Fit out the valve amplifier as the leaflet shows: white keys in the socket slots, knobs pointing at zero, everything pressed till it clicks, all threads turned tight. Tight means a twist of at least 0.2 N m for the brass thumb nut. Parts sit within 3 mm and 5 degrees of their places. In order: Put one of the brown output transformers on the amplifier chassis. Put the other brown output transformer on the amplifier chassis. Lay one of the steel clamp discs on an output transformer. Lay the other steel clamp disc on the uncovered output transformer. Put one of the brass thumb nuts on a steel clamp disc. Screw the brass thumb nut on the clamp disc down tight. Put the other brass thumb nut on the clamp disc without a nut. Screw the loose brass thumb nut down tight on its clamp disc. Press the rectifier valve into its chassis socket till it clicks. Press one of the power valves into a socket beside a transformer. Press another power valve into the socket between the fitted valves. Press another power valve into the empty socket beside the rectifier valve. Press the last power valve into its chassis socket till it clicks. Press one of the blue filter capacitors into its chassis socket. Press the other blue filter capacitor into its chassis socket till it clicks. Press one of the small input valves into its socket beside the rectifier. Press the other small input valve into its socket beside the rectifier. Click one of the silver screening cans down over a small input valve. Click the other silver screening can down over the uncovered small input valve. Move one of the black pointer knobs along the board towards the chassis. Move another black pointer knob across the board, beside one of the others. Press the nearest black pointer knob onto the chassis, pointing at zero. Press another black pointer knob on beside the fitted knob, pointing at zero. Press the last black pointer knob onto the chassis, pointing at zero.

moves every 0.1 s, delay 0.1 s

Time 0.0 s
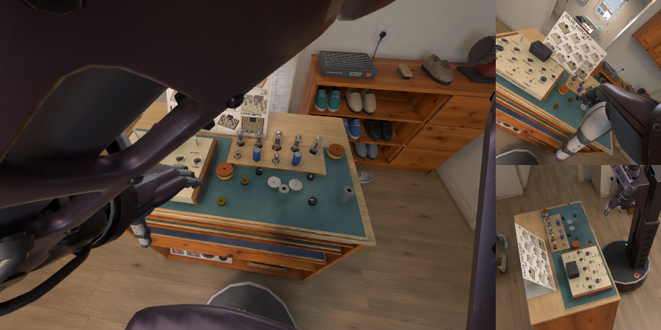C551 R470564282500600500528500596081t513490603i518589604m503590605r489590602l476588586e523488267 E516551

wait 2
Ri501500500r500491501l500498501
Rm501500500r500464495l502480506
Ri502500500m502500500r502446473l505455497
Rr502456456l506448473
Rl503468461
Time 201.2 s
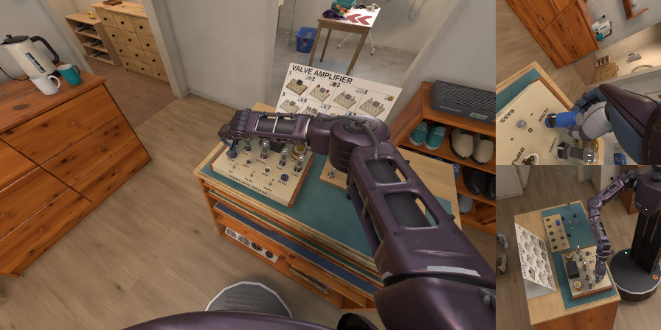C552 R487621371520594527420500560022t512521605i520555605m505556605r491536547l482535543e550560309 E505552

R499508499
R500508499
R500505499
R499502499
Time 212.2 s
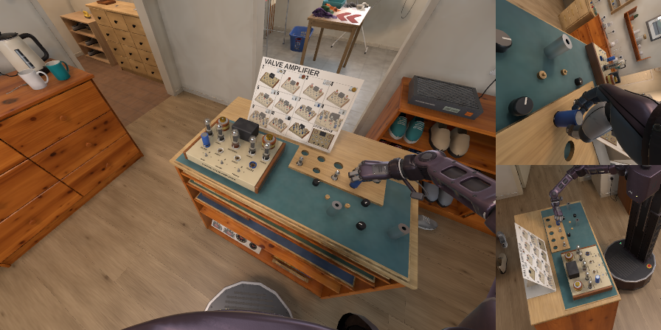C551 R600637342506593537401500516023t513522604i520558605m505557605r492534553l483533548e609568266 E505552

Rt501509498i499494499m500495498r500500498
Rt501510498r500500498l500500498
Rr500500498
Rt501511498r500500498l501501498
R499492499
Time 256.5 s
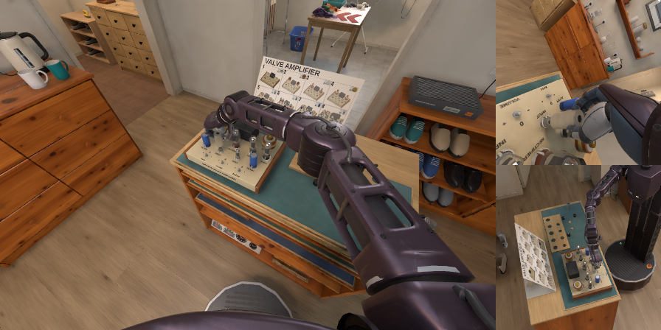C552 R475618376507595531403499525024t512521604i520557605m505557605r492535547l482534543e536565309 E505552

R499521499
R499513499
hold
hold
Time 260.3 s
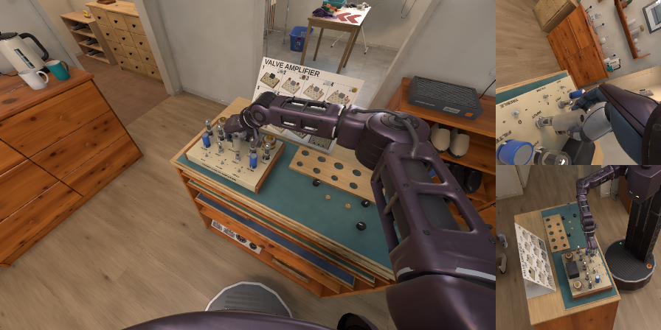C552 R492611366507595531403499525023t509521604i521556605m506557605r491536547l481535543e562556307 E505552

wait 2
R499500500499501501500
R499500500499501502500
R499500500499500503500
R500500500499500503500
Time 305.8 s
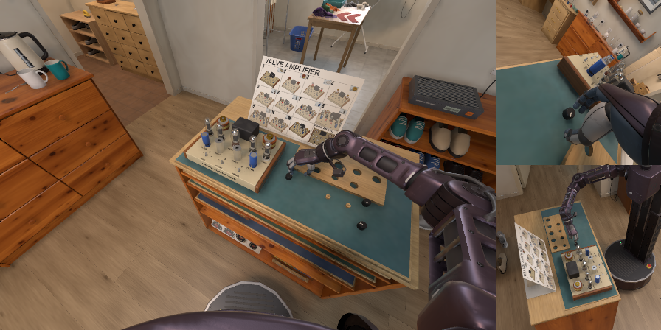C551 R552635347501600508405498531037t513515604i520564605m505564605r492534555l482533550e600573278 E505552

R546498477507505497500
R546499477507505497500
R547498477507506496500
R547499477507506496500
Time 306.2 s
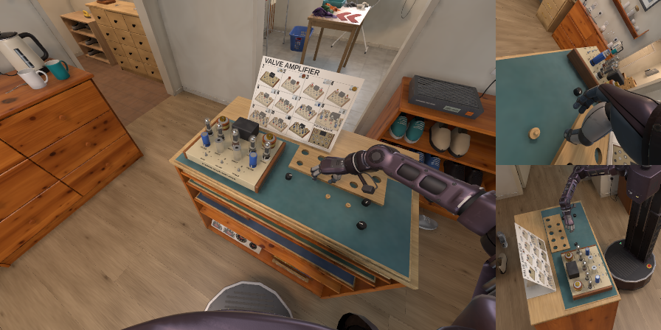C551 R572634339506598518408499538037t513515604i520564605m505564605r492534555l482533550e610569262 E505552

R547498478507506496500
R546498478507505496500
R546498478507505495500
R541499480506505496500
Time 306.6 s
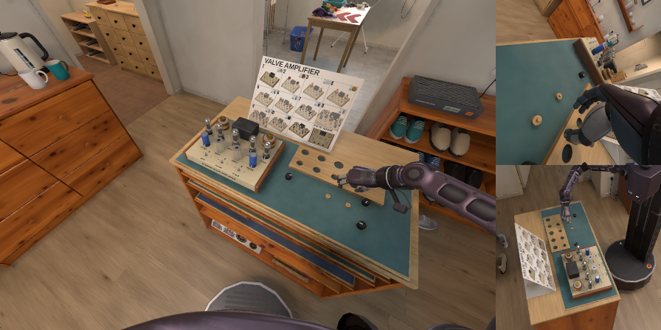C551 R591634330513595527411500545037t513515604i520564605m505564605r492534555l482533550e616564248 E505552

R533499484505505497500
R521499490503503497500
R509500496
R501500499
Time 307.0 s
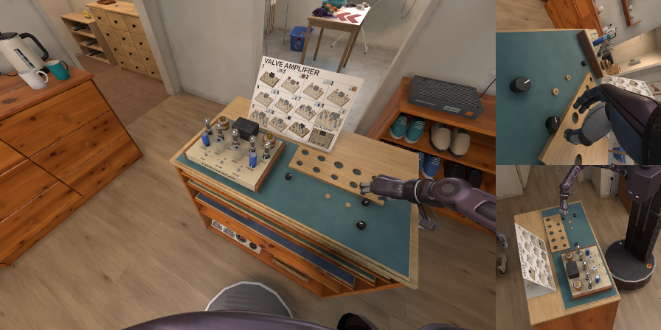C551 R604633324519593532413501550037t513515604i520564605m505564605r492534555l482533550e617562242 E505552

R498500500500500500500
hold
hold
hold
hold
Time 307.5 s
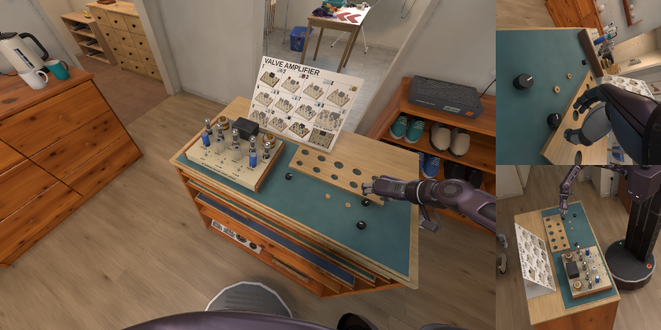C551 R604633324519593532413501550037t513515604i520564605m505564605r492534555l482533550e617561242 E505552

hold
R498500501
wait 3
R500513499t500502500i500499500m500499500
R501525499t500507500i499497500m500497500r500500499l500500499
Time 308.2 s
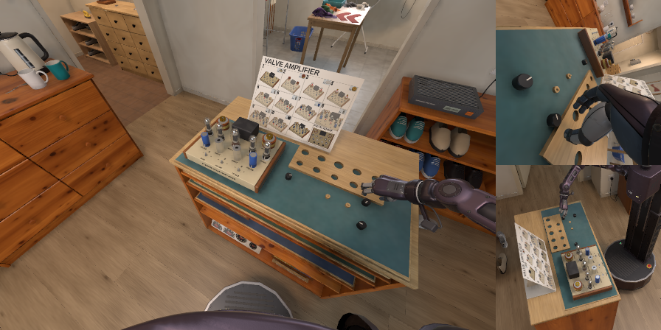C551 R604634325519593532413501550037t513515604i520564605m505564605r492534555l482533550e617563243 E505552

R501529500t500502500i500499500m500499500r500501500l500501500
R500524500t500507499i500497500m500497499r500500499l500500499
R499515499t500498500i500500501m501500500r500500501l500500501e498506505
hold
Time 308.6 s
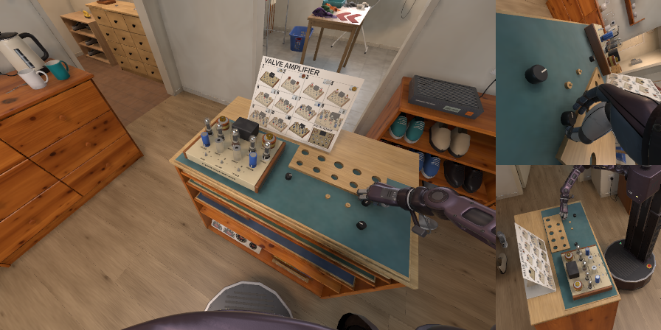C551 R604645324519593532413500550028t513520604i520561605m505561604r492534555l482533549e615568245 E505552

Ri500501500m500501501
Rt500503501i500494500m500496501
hold
Rt500504500m500495500
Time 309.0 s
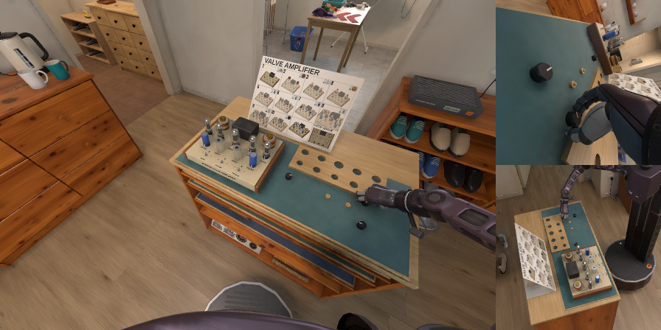C551 R604645324519593532413501550028t513519605i520559606m505560606r492534556l482533550e616567245 E505552

Rt500505500i500493500m500494500
Rt500505500i500493500m500494500
Rt500499500i500492500m500494500
Rt500505498i500496498m500497498r500500499l500500499
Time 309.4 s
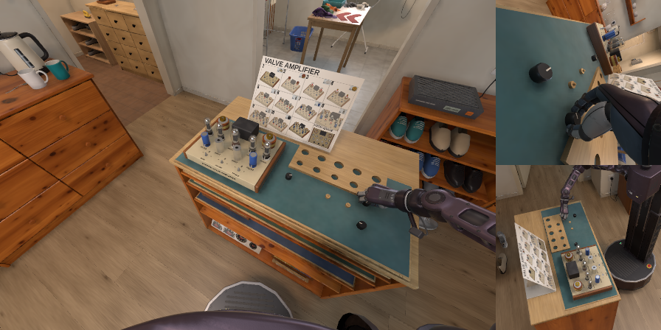C551 R604645324519593532413500550020t513522605i520554607m506555606r492534556l482533550e616567245 E505552

Rt501512496i499494497m500496497r500500497l500500498
Rt501517495l501500498
Rt501512497i499496498l501500498
Rt501510498r500500498l501500498
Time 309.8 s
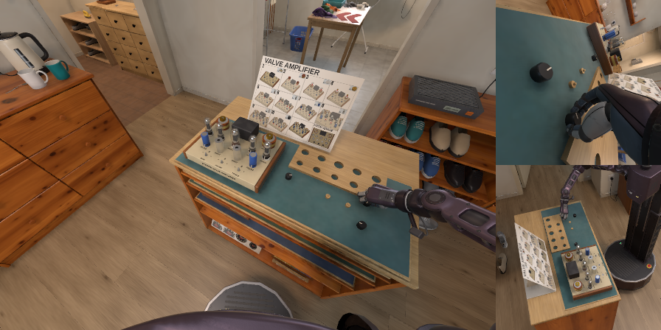C551 R604645324519593532413501550018t513523604i520553605m506555605r492534553l482533548e615567245 E505552

Ri499495498m499495498r500500498
Ri499494499r500500498l500500498
hold
R498492500r500500498l500500498
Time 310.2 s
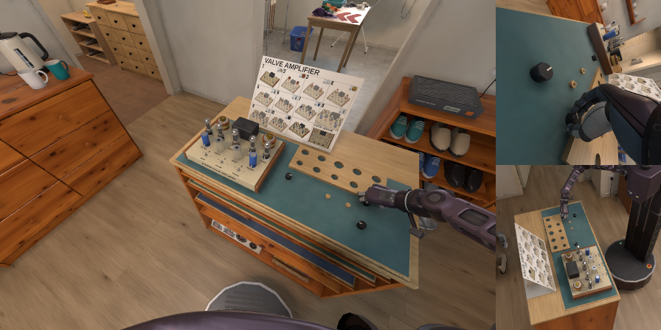C551 R604645324519593532413501550018t513523604i520553605m505555605r492533551l482533546e616567245 E505552

R498479500500501500500
R492473497500505500500
R482477491500510500500r500501498l500501498
R475485488500514500500
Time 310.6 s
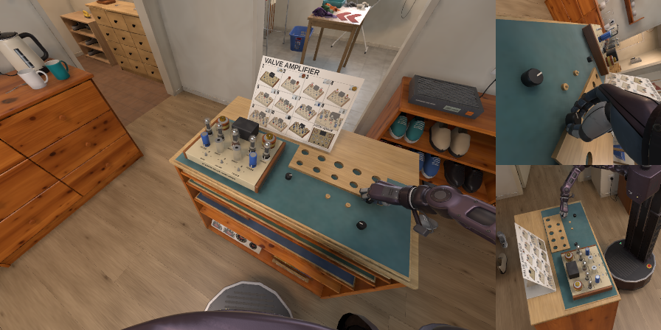C551 R603638323521593531416501554018t513523604i520553606m505555605r492533550l482533545e617561241 E505552

R473492488500515501500t501511497i499494498m500495498
R474498489500514501500t501513497i499493498m500494498r500501499l500501499
R474501488499514501500t501514496m500493498
R471501487499516501500
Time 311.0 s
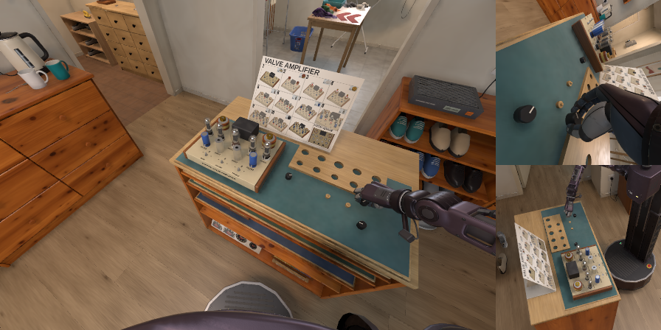C551 R593635318526593526428501569018t513523604i520553606m505554605r492535548l482535543e618559238 E505552

R471502487500517500500i498492498r499501499
R473505489501516500500i498492497
R479511492501513501500
R486517495501509501500
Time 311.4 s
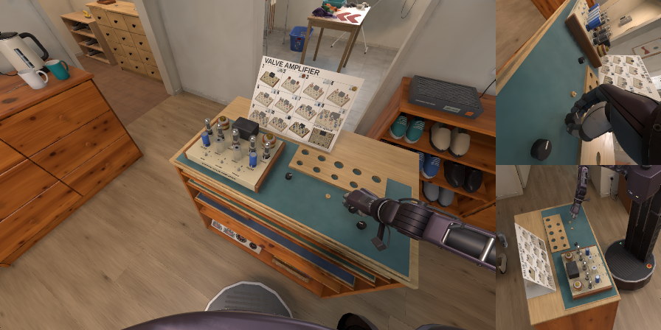C551 R582637313531593520445500583018t513524604i520553606m505554605r491536547l482535543e617563240 E505552

R493517498
R497510499t501509497i500495498m500495498r500501500
hold
hold
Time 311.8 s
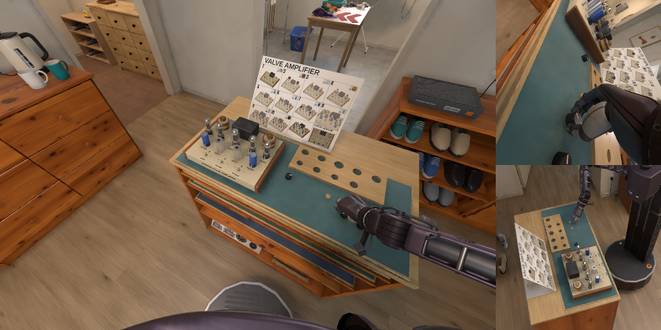C551 R580642312531593519450499586018t513523604i520553605m505554605r491536547l482535543e616567241 E505552

Ri499495499m500496498
hold
R499500500500501499500
R500501500500501500500
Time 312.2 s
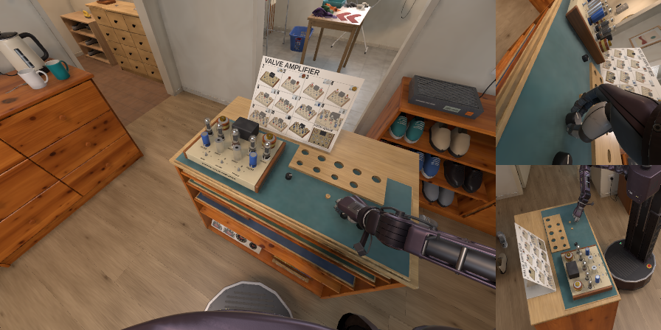C551 R580642312531593519450500586018t513523604i520553605m505555605r491536547l482535543e616567241 E505552

R501505500501500502500
R502508500501500502500
R501508500
R499506500500500501500t500505499i499497499m500497499
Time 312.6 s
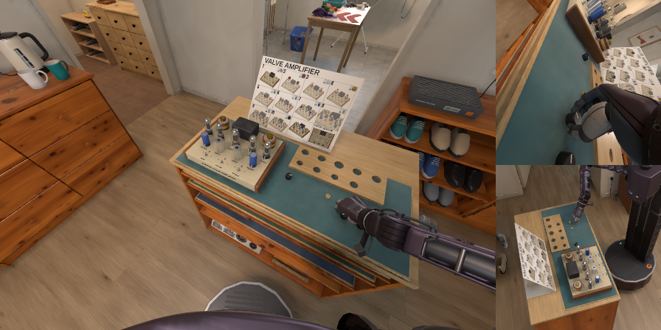C551 R580645312530594519450498587018t513523604i520553605m505555605r491536547l482535543e616568241 E505552

Rt500501500i500499500m500499500
Rt500498500i500502500m500502500
Rt500497500i500505500m500504500
Rt500493500i500511500m500509500r500500501l500500501
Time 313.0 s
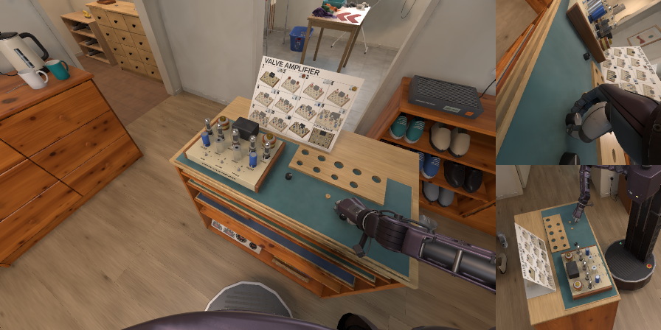C551 R580646312529594519450497587021t513521604i520554605m505556605r491536547l482535543e616568241 E505552

Rt500492500i500513500r500498503l500499503
Rt500496500i500512500m500505500r500498506l500498505
Ri500508500r500499503l500499503
Rr500500502
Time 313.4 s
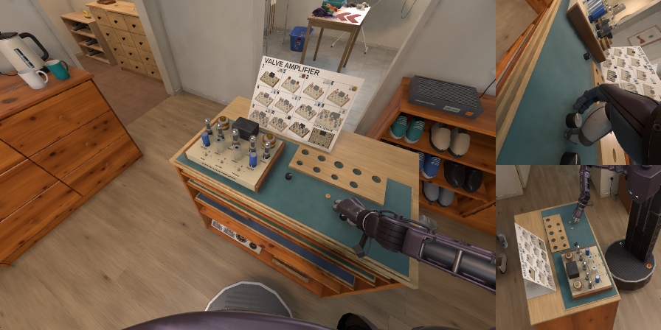C551 R580646312529594519450497587038t513514604i520566605m505564605r491534551l481533546e616568241 E505552

Rr500500502l501500501
Ri501501500
Ri501499500
Rr500500502l500500501
Ri500498500l500500501
Ri500497500l500500501
R500500500i500497500r500499501l500500501
Ri500496500
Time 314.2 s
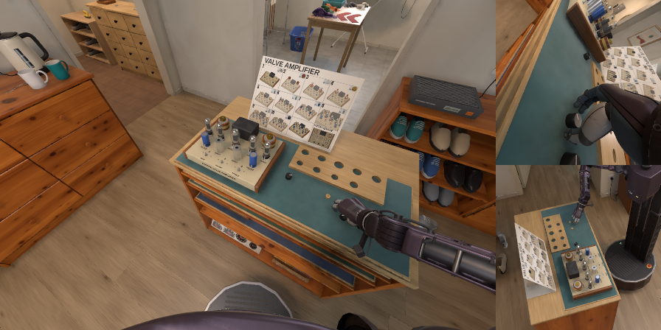C551 R580646312529594519450497587038t513515604i520566605m505564605r491534555l482533549e616568241 E505552

hold
Ri500496500l501500501
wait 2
R499488500
R497476502500502500500
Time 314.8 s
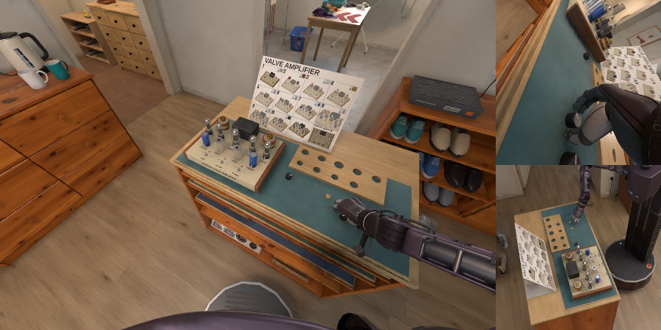C551 R581645312529594519450498587036t513515604i520563605m505564605r491533556l482533550e616567241 E505552

R486472513500506499500i500501500
R474478524500511499500
R466486533500514499500
R462494537500516499500
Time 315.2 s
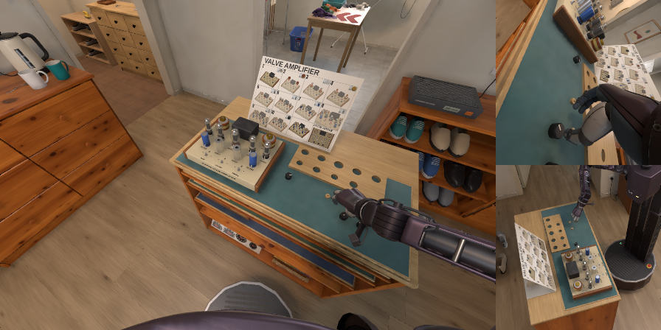C551 R574636319531594516460498592036t513515604i520563605m505564605r491533556l482533550e614572249 E505552

R462497538500517499500
R462498537500516499500
R466498532499514498500
R470499527499512499500e470505544
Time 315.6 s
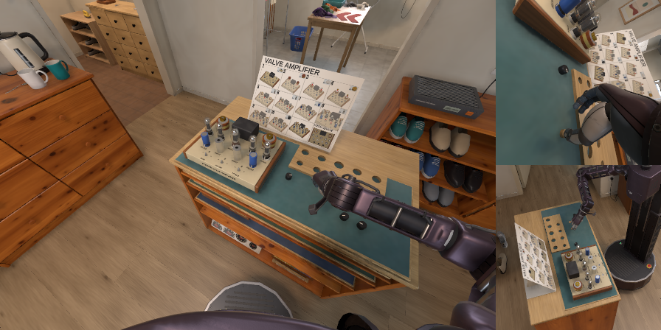C551 R559635333535593508481499598036t513515604i520563605m505564605r491533556l482533550e600586268 E505552

R472499525500511500500e475473553
R470499528500513499500e468451564
R470498532500515498500e456450563
R472496531500514498500e455463548
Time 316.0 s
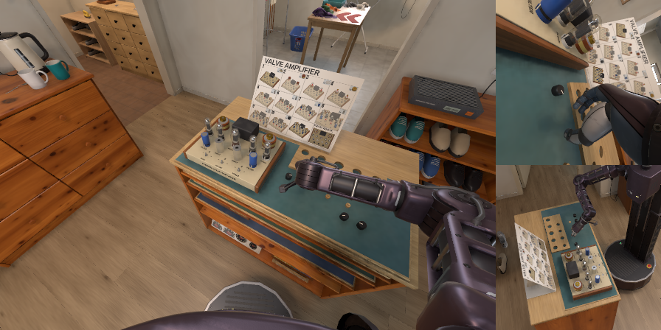C551 R548635344537593500499500600036t513515604i520563605m505564605r491533556l482533550e586572292 E505552

R477496524500511499500e463478530
R486498512500506500500e476491516
R494499504e491496506
hold
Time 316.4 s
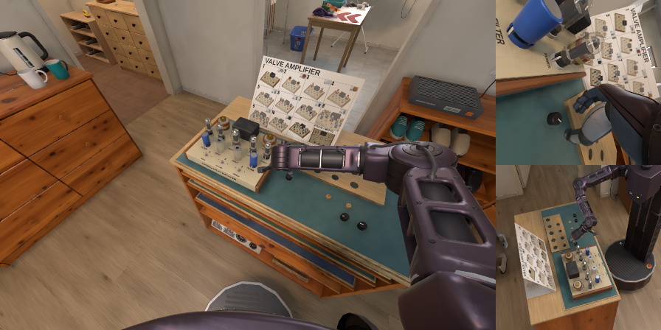C552 R541634353538592495512500599036t513515604i520563605m505564605r491533556l482533550e576566300 E505552

hold
hold
hold
hold
R498499498
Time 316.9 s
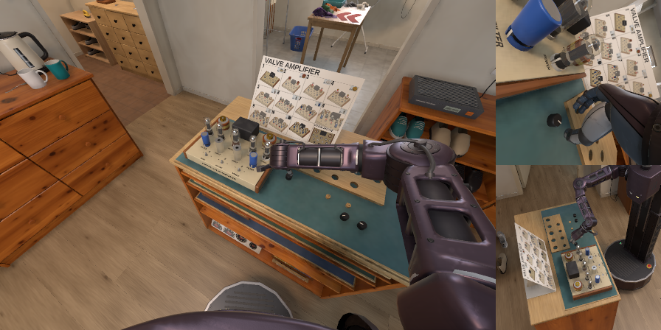C551 R540634353538593495512500599036t513515604i520563605m505564605r491533556l482533550e576565301 E505552

hold
hold
hold
R500513498500497500500t500502500i500499500m500499500e498499501
R500525497500494500500t500507500i499497500m500497500r500501499l500500499e497501501
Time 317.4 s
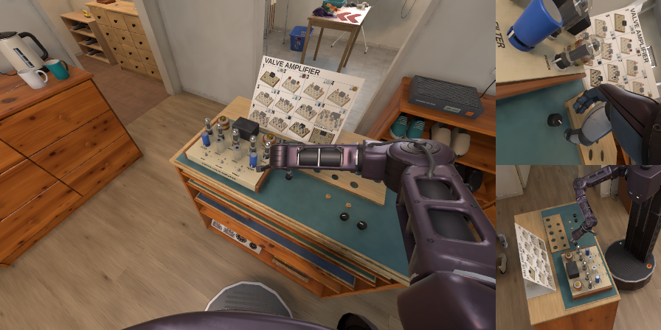C551 R540634353538593496512500599036t513515604i520563605m505564605r491533556l482533550e576565301 E505552

R500528498500494500500t500502500i500499500m500499500l500499500
R500523499t500507499i500496499m500496499r500500498l500500499
R500514499t500498500i501500500m500499500r500500501l500500501
Ri500501500m500500501r500500501
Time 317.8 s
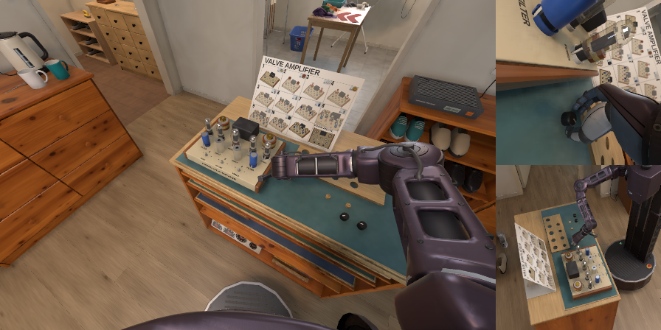C551 R541645352538593498506500600027t513521604i520560605m505561605r492534554l482533549e574569301 E505552

Rt500496501m500501501
Rt500503500i500496500m500495500
Rt500504500i500496500
Rt500505500i500496500m500494500
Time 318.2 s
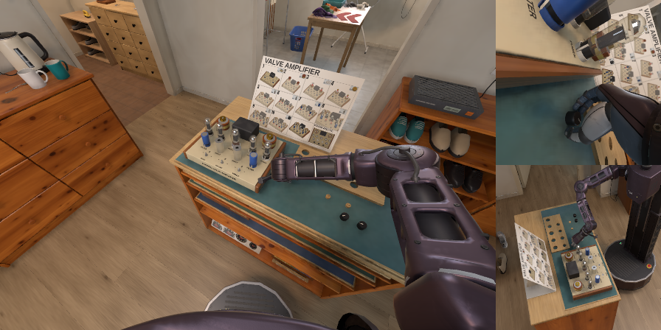C551 R541645352538593498506500600028t513519604i520560605m505559605r492534556l482533550e574569301 E505552

Rt500504500i500496500m500495500
Rt500503500i500496500m500495500
Rt500499500i500496500m500500499
Ri500496500m500500499
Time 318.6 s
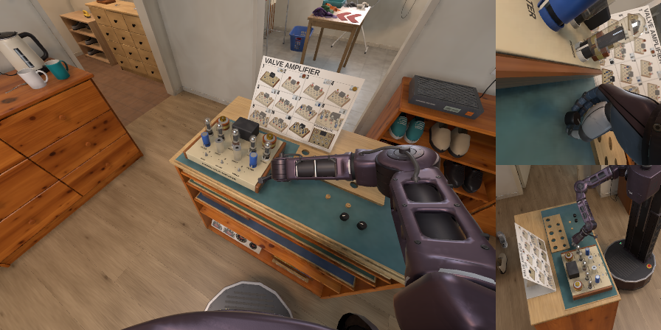C551 R541645352538593498506500600020t513522605i520555605m505554606r492534556l482533550e574569301 E505552

Rt500505499i499500500m500497499l500500499
Rt501512497i499498499m500494498r500500498l500500498
Rt501511498i499499499m500495499l501500498
Rt501510498i500496499m500494498r500500497l501500498
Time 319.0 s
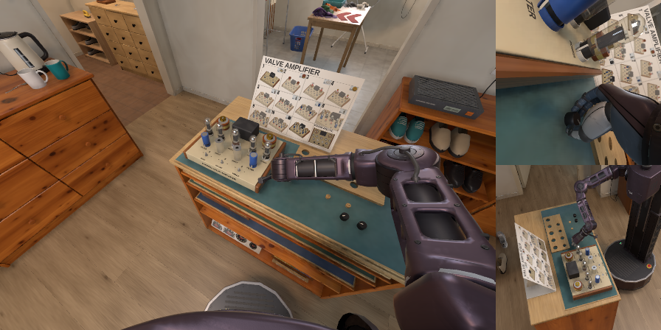C551 R541645352538593498506500600019t513523604i520555605m505554605r492534555l482533549e574569301 E505552

Rl501500498
Rm500493498r500500498
Rt500510498r500500498l500500498
Ri499496499r500500498l500500498
hold
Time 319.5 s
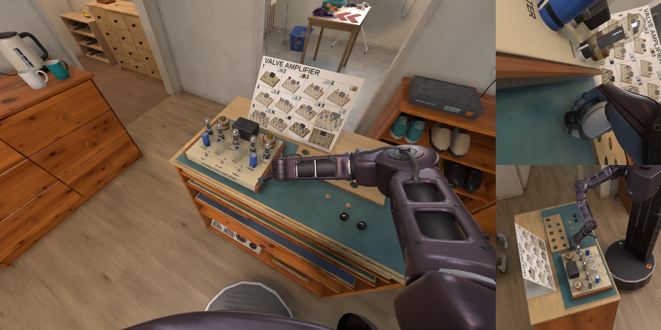C551 R541645352538593498506500600018t513523605i520554605m506553606r492534551l482533546e574569301 E505552

R499491499t500511497r500500498l500501498
R499476499e506484501
R499460500e506465504
R498448500t500510497m499493497r500501498l500501499e503448506
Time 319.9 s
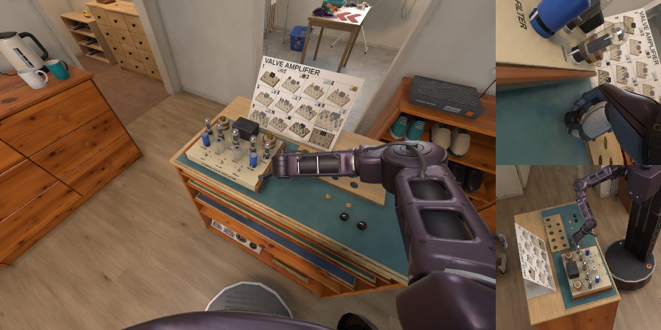C552 R541637352537593498505500600018t513523604i520554605m506554606r492534549l482534544e576563301 E505552

R497442499t500512497i499495499m499492497
R495440499500499500500t500513496i499494498m499492496l500501499
R487448501500495500500t500514496r500501499e490445501
R472461505499488499500e478450505
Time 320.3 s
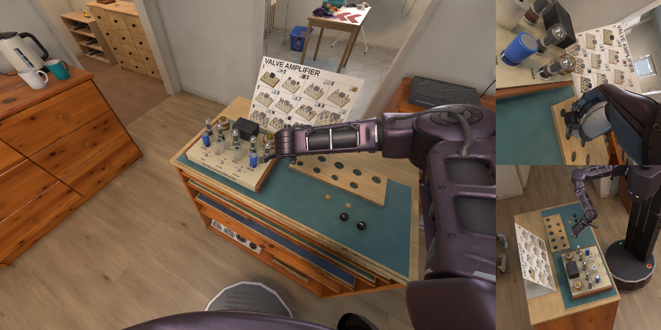C551 R538615353537593500502499600018t513523604i520554605m505553605r492535548l482535543e576543302 E505552

R458477508499483499500e474472507
R451493509499481500500e476498509
R451502510500480500500e477509510
R451506510500479500500e476513510
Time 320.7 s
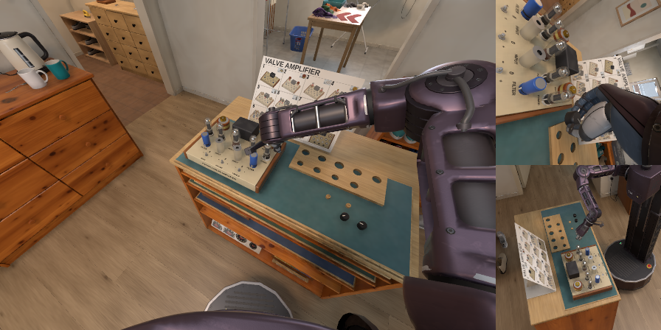C551 R521609357537592508477501597018t513523604i520554605m505553605r492535547l482535543e566537306 E505552

R451506510500479500500
R451506509501479501500e478519508
R450506509501479501500
R451506509500479501500
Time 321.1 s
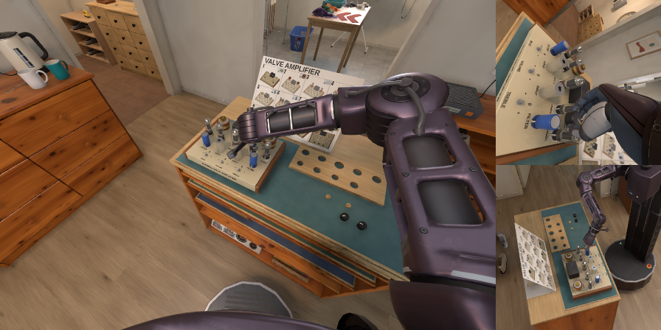C551 R501612361533593519449501586018t513523604i520554605m505553605r492535547l482535543e556543309 E505552

R451506510500479500500
R451506509501479500500
R450506509501479501500
R451505510500479501500e468521500
